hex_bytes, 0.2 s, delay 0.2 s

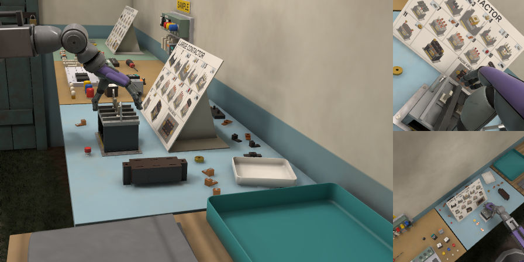R -213 370 1223, 1 100 3, 94 -1 34, 93, tips 15 -14 120, 21 108 116, 4 109 120, -12 110 117, -28 106 96. Base. Camera 479, 2 34 94, 100 -5 0

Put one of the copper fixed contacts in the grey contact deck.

807805783800800800000800800800800800800800800800800800800800800800800800800
